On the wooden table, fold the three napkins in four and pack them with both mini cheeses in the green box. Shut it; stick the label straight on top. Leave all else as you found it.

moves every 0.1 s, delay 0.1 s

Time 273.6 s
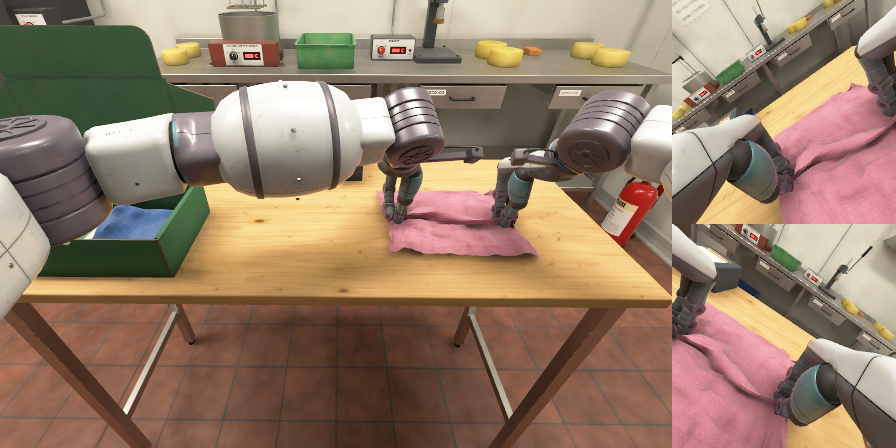C537 R582601386500600499503501600000t522547654i531563655m505558654e653540270 L528600389500600500495500400000t521454654i531439655m505442653e416545325 E500537

R500484499 L499485500
R500483500e500492499 L499483499e500489500
R500481500e500491499 L500481500e500487500
R500479500e500492500 L500479500e501487500
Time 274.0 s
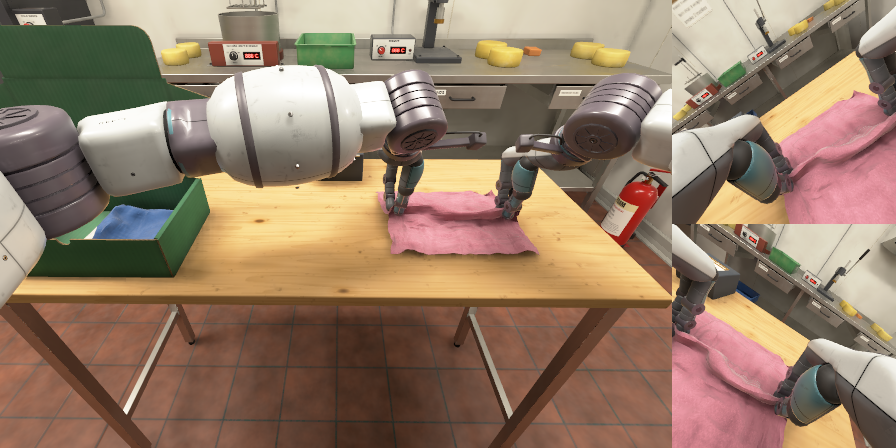C537 R582594386500600500503500600000t522547654i531563655m505558654e653537269 L527593389500600500495500400000t521454654i531439655m505442653e416541325 E500537

R498477498e500493500 L498476498e497487499
R495473497e499491500 L495473496e496487499
R492470495500500500500e499490501 L491471494e491484497
R489470492e498489502 L489470491500499500500
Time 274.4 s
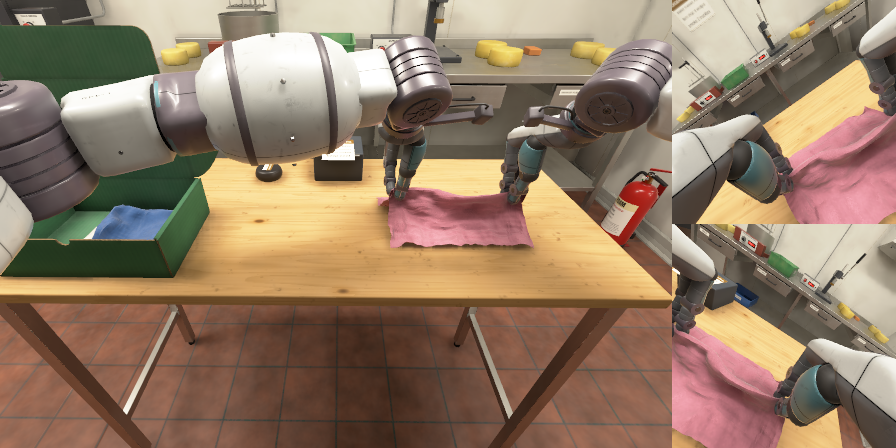C537 R581585385500600500503500600000t522547654i531563655m505558654e653535269 L526584389500600500495500400000t521454654i531439655m505442653e415536325 E500537

R486471490 L486471489
R484474489 L485474488
R483478489 L483478487
R483484489500499500500 L483484486499499500500
